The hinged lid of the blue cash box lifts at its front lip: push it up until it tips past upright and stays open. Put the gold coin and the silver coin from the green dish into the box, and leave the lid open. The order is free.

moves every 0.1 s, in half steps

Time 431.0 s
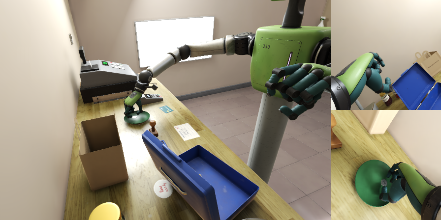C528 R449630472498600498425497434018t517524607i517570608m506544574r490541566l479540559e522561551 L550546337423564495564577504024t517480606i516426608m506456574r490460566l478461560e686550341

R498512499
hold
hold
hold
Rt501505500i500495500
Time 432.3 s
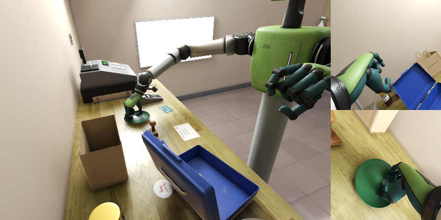C528 R449631472498600498425497434010t517529606i518563608m506544572r491541564l479540557e522561550 L550546337423564495564577504024t517480606i516426608m506456574r490460566l478461560e686550341

Rt500505499i501494498m500500497r500500497
R500502500m500500497r499500497l501501498
Rm500500497l500500498
Rm500500497r500500497l500500498
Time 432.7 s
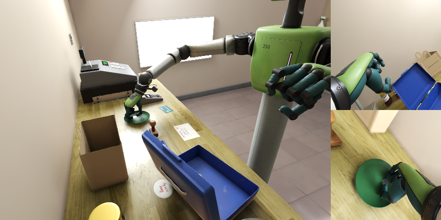C528 R449631472498600498425497434010t517529607i518563608m506544568r490540561l479540555e522561550 L550546337423564495564577504024t517480606i516426608m506456574r490460566l478461560e686550341

R500496500
R500486500m500500497r500501497l500501498
R501470498t500503498m500500497l500501498
R504456493t500501498i501496498
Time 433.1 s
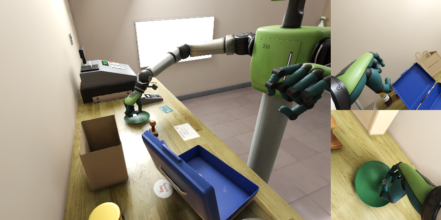C528 R449627472498600498425497434010t517529607i518563608m506544565r490541558l478541552e522560551 L550546337423564495564577504024t517480606i516426608m506456574r490460566l478461560e686550341

R511438485502498501500m500501500r500501500
R518418473500496500500t500501499m500500502r500501501l500500501
R529412457500494500500i500497499r500500502
R541428440500494500500m500500502l501499502e491468483
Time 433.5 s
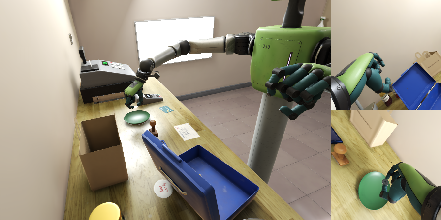C528 R454610464498600498428497431010t518529607i518563608m506544566r490542559l478541553e522555552 L550546337423564495564577504024t517480606i516426608m506456574r490460566l478461560e686550341

R551450423500494500500e489474471
R557472413500494500500e486484460
R559488409500494500500
R560496407500494500500
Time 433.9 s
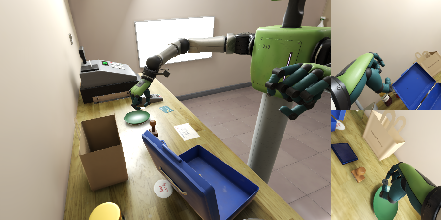C528 R467605446498600498431497428010t518529607i518563608m506544567r490541560l479540554e519551544 L550546337423564495564577504024t517480606i516426608m506456574r490460566l478461560e686550341

R560498407500494500500
R561500408500494500500e490498437
R560500410500494500500e491496435
R560500410500494500500e494498430
